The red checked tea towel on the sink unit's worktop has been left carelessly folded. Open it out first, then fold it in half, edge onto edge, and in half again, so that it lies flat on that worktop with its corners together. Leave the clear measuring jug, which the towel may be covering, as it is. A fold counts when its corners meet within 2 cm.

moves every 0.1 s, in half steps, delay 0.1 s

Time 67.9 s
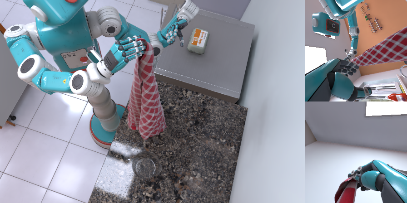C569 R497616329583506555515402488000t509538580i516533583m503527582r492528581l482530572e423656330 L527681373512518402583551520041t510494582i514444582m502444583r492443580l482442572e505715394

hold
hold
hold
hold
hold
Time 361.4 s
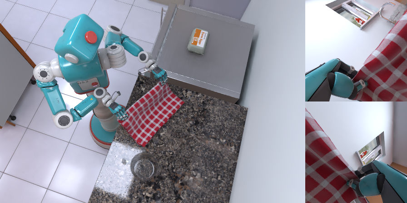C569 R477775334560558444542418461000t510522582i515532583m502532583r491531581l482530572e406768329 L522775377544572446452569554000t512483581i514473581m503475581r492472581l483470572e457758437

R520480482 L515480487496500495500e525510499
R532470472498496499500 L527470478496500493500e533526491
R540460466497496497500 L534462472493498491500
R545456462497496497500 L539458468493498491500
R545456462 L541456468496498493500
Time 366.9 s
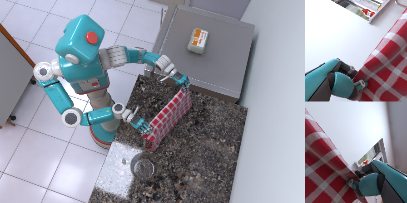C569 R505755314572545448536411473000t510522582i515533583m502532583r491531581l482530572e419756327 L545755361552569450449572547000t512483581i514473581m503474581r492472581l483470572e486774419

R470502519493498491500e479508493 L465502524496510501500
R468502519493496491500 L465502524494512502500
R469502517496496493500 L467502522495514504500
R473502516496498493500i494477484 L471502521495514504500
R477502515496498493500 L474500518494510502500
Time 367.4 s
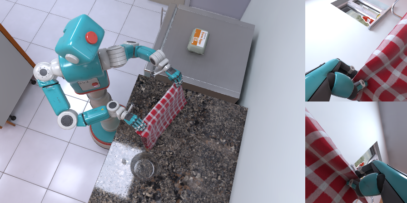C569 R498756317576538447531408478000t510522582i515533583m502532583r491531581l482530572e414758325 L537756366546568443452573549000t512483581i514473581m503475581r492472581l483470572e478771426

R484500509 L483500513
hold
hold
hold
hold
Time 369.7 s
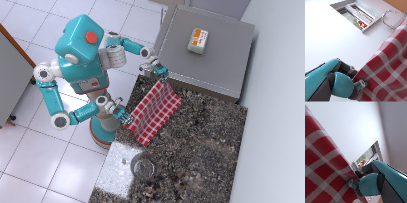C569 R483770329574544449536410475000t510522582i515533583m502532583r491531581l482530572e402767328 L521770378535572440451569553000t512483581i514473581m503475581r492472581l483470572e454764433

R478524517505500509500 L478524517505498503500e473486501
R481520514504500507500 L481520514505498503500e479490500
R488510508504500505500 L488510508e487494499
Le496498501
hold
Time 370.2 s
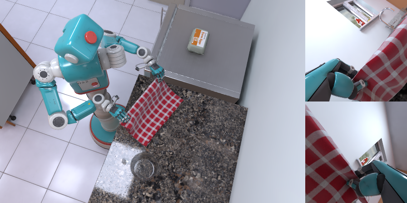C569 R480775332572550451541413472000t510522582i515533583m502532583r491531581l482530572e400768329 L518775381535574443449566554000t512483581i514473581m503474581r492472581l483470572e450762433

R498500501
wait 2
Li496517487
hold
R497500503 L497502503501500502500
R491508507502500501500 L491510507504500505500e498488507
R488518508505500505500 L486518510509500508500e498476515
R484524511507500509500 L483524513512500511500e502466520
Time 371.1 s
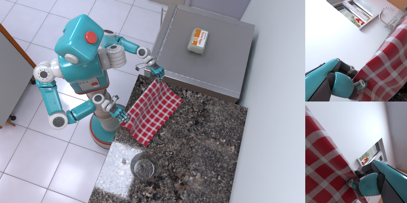C569 R479776332571551451542414471000t510522582i515533583m502532583r491531581l482530572e399769329 L517776381533576444447564556000t512483581i514473581m503474581r492472581l483470572e449759434

R481528514507500509500 L483526513514502513500e504466522
R481528514507500509500 L483528513514502513500e502476514
R482528511507502510500 L483528513514500513500e497488505
R482528511505502511500 L483528513516500514500e494494502
R482530511507500509500 L483528513516500514500e496498499
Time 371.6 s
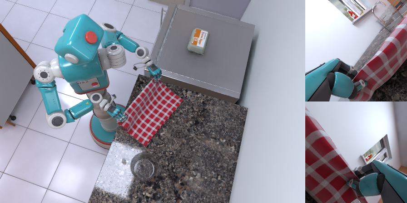C569 R475784335566560454549420466000t510522582i515533583m502532583r491531581l482530572e396771331 L513784385524586454441550563000t512483581i514473581m503474581r492472581l483470572e449754437

R483530513507500509500 L482530511516498514500e496498499
R483530513507500509500 L484530511516498512500e498500499
R485530513507500510500 L487530512516498514500e500502500
R486530510505500509500 L487530512516498514500
R486526510504500507500 L488526510513498511500
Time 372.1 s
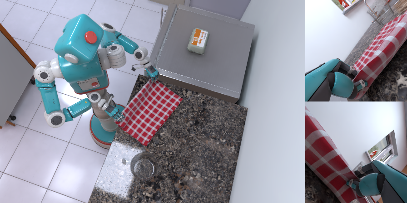C569 R471792338561568458555426461000t510522582i515532583m502532583r491531581l482530572e394773333 L509792387513594468435532569000t512483581i514473581m503474581r492472581l483470572e449755437

R488520508504500505500 L490520507510498507500
R493510504503500503500 L493510504505500505500
hold
hold
hold
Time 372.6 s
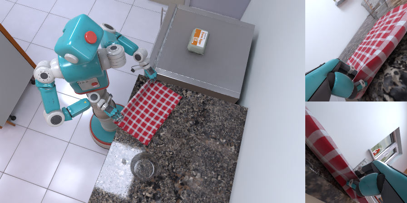C569 R469796339558571460558429460000t510522582i515532583m502532583r491531581l482530572e393774334 L507796389508596474433525570000t512483581i514473581m503474581r492472581l483470572e449755437

hold
hold
R500500500
hold
hold
R499498502
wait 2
Ri495477485
Rt504531483i496484491m501494497r499503501l497505501 Lt502470486i498511493m500501498r498494502l497496501
Rt501506499i500506501m500514502r497520503l495520502 Lt499493501i501488504m498481505r497477504l494481502
Rt500477501i502531501m500531501r499533501l498533498 Lt499516502i502465504m499464504r499463501l498466497
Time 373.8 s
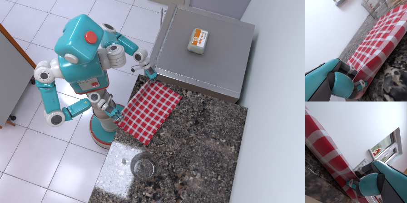C569 R470796339558571460558429460001t510522582i515532583m503533583r491533582l481532573e393774334 L507796389508596474433525570000t512482581i514472581m503473581r491469582l481468573e449755437

Rt500469499i501536500m499533500r501531499l501531496 Lt498526500i500461501m499463501r500467499l501467494
Rt500467498i499532497m499525498r502520497 Lt499530498i499469498r501478496
Rt500483497i497515497m500513498r503510497l501509496 Lt499517497m500485497r502490497
Rt500495499r501506498l502505497 Lt500506498m500493498l501498499
Ri499500500l501503498 Ll501500500
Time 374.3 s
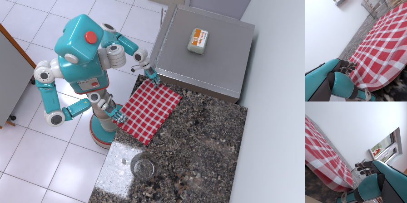C569 R470796339558571460558429460063t510492581i514570582m503568583r491567581l480566569e393774334 L507796389508596474433525570063t510508581i514431582m503432583r491431581l481432568e449755437

hold
Rl500502499 Ll500499500
hold
hold
hold
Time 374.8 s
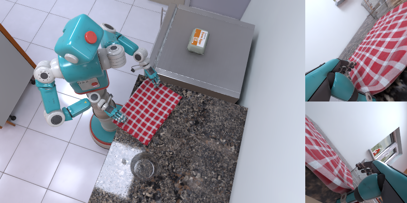C569 R470796339558571460558429460063t510492581i514569582m503570583r491570580l482568568e393774334 L507796389508596474433525570063t510508581i514431582m502430582r492430581l481431568e449755437

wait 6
R489498505 L494498508502502506500e501496502
R476496511 L488496516503506512500e498496501
R461492515 L480490524505514517500e496496501
R452484516500498500500 L477480527505518519500e498496501
R455468509500494500500 L485462519499518513500e502496501
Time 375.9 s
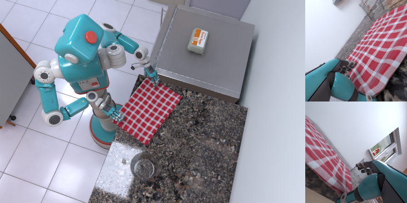C569 R464795341558571460558429460063t510492581i514569582m503570583r491570580l482568568e388773334 L504794392497597476436517575063t510508581i514431582m502430582r492430581l481431568e448754437

R462454496498490501500 L495448505495516504500e507494504
R469454480498486501500 L506450484496514501500e526494511
R477462465500486500500 L513460465502514501500e548500515
R485474454501486502500 L517474449507514504500e567520508
R490482449501488504500 L518486441512512505500e581540493
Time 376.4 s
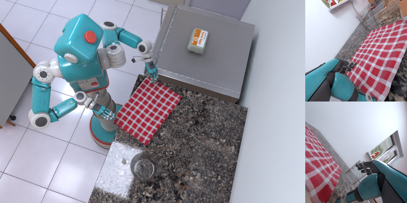C569 R456785338562571465562429466063t510492581i514569582m503570583r491570580l482568568e379765328 L504784390490597476445515582063t510508581i514431582m502430582r492430581l481431568e454753439

R491486446501488504500 L522490438512512505500e592548480
R489486447499488504500 L522490438514512504500e597548468
R489488447499488504500 L520490438514512504500e599538461
R489488447501488504500 L516492439514510504500e597518460
R491492446501488504500 L510500439511508501500
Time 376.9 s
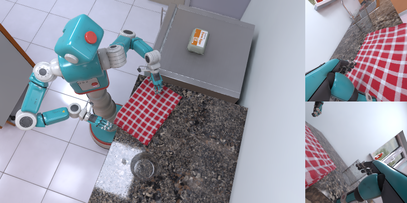C569 R454782323562573473568432473063t510492581i514569582m503570583r491570580l482568568e370751323 L510781372483598490456501590063t510508581i514431582m502430582r492430581l481431568e482764431

R493496446501486504500 L503510439509506493500
R495502445502486506500 L496520443505502488500
R495504445502486506500 L490524445502500487500
R495504447500486506500 L488528445502498487500
R496506449500486508500 L489528447502498485500
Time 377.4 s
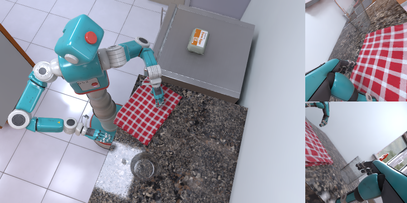C569 R453781308562576482574436481063t510492581i514569582m503570583r491570580l482568568e368749324 L511785357490599497458498591063t510508581i514431582m502430582r492430581l481431568e494767422

R498506457502490506500 L490522457501498487500
R498504470501492504500 L493516469500500492500
R496500487501496502500 L496508485501500496500
hold
R499498502
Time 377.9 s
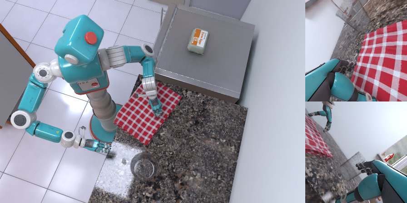C569 R452783300560579487578439486063t510492581i514569582m503570583r491570580l482568568e370753325 L510790348498600499457500590063t510508581i514431582m502430582r492430581l481431568e497769417

hold
hold
L500510500
L501522498
L501532498501498498500
L501536498
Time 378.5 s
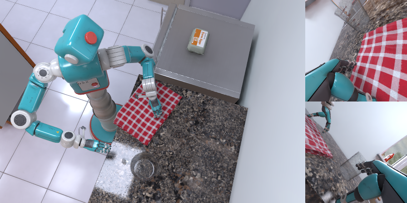C569 R452783300560579487578439486063t510492581i514569582m503570583r491570580l482568568e370753324 L510793348498600499457500590063t510508581i514431582m502430582r492430581l481431568e496770416

L500534500501498498500
L500528500
L500516500
hold
hold
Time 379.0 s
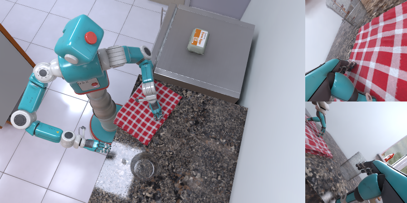C569 R452783300560579487578439486063t510492581i514569582m503570583r491570580l482568568e370753324 L510800347500600500456500590063t510508581i514431582m502430582r492430581l481431568e494771416

L499502502
hold
Lm500500501
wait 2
L500504500
hold
L499504502m501500500
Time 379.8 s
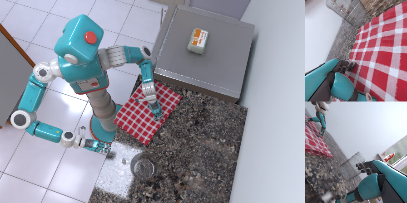C569 R452783300560579487578439486063t510492581i514569582m503570583r491570580l482568568e370753324 L510800347500600499456501590063t510508581i514431582m502430583r492430581l481431568e494772416

hold
hold
L501504502
L504502499
L509502493m501500501
L514504490m500500501
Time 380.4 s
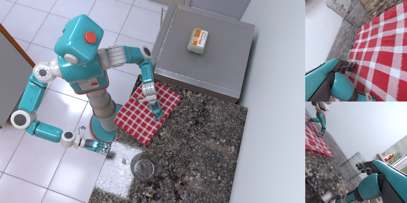C569 R452783300560579487578439486063t510492581i514569582m503570583r491570580l482568568e370753324 L511800346500600499456501590063t510508581i514431582m503431582r492430581l481431568e495772415

L516504489
L514502492
L512502492m499498501
L509504495
Lm498497501
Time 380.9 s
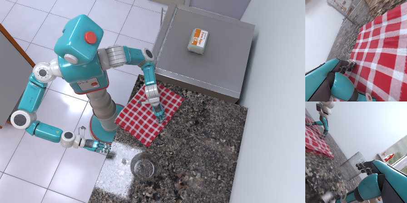C569 R452783300560579487578439486063t510492581i514569582m503570583r491570580l482568568e370753324 L514800343500600499456501590063t510508581i514431582m504431583r492430581l481431568e497772412

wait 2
Lm499498500
hold
L504504499
L511502495m499499500
L518504489
L521504486m499500500
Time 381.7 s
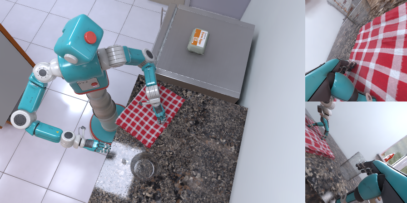C569 R452783300560579487578439486063t510492581i514569582m503570583r491570580l482568568e370753324 L516800342500600499456501590063t510508581i514431582m502429583r492430581l481431568e499771410

L523502485
L523502485502498499500
L525502485
L523504485
L523504485
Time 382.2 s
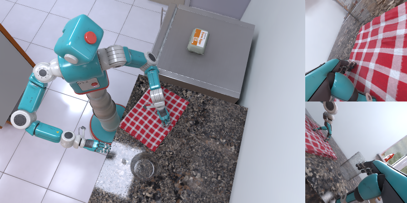C569 R452783300560579487578439486063t510492581i514569582m503570583r491570580l482568568e370753324 L522800337501600500455501589063t510508581i514431582m502430583r492430581l481431568e502771405

L521502486501500502500
L516502491
hold
Lm500499500
L501502502
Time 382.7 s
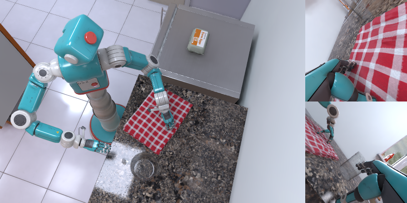C569 R452783300560579487578439486063t510492581i514569582m503570583r491570580l482568568e370753324 L525800335500600499455501589063t510508581i514431582m502430582r492430581l481431568e503770403

hold
L499498502500500500500m500500501
L499488502
L501474502
L502448506
L504430513498500499500m500500499
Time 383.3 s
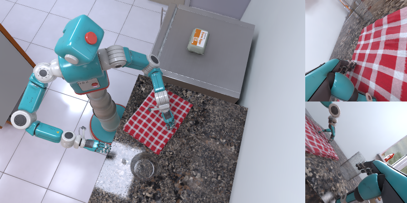C569 R452783300560579487578439486063t510492581i514569582m503570583r491570580l482568568e370753324 L526795335500600499455501589063t510508581i514431582m502430583r492430581l481431568e505769403

L518430534495500495500
L534442555492500494500
L547456570491500492500
L553468576490498493500
L554476578489498491500
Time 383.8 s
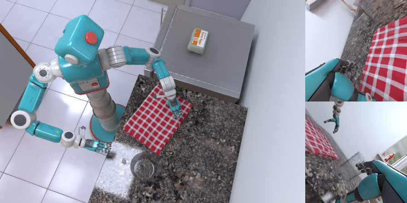C569 R452783300560579487578439486063t510492581i514569582m503570583r491570580l482568568e370753325 L534782346505600493455508589063t510508581i514431582m502430582r492430581l481431568e505765410

L552482579489498491500
L552488581487500491500
L553494583485502492500
L551500583485502490500
L549504584485502490500
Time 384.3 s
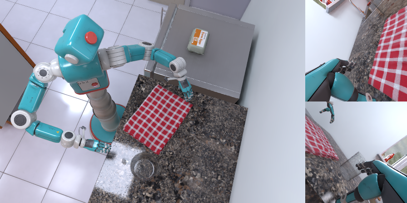C569 R452783300560579487578439486063t510492581i514569582m503570583r491570580l482568568e370753324 L550779369512597480457524587063t510508581i514431582m502430582r492430581l481431568e498766420

L545506579485502492500
L539506572486504494500
L530504554490502494500
L519502536495502495500
L509500518497500497500
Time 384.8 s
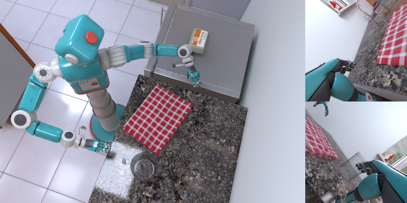C569 R452783300560579487578439486063t510492581i514569582m503570583r491570580l482568568e370753325 L560781385517594469460535584063t510508581i514431582m502430582r492430581l481431568e498765420

hold
hold
L496498501
hold
hold
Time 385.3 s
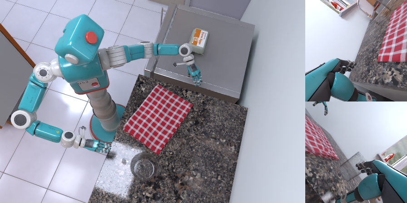C569 R452783300560579487578439486063t510492581i514569582m503570583r491570580l482568568e370753325 L560781385518593469460536584063t510508581i514431582m502430582r492430581l481431568e498765420

hold
hold
hold
hold
hold
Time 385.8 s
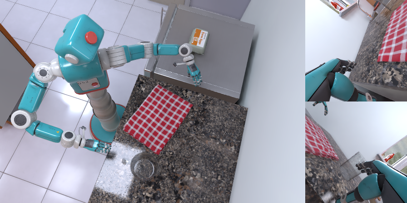C569 R452783300560579487578439486063t510492581i514569582m503570583r491570580l482568568e370753325 L560781385518593469460536584063t510508581i514431582m502430582r492430581l481431568e498765420

done
